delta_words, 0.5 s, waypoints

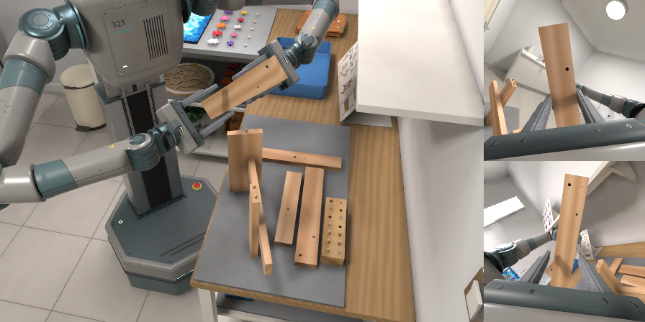R -62 661 881, 68 0 73, 52 71 -48, 72. L 2 631 901, -68 1 -73, -52 -71 47, 60. Base. Camera 1818, -1 71 71, 100 1 0

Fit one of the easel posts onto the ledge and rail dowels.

R away 1 L left 2 up 2 tipaway 0 close 10 B500500500
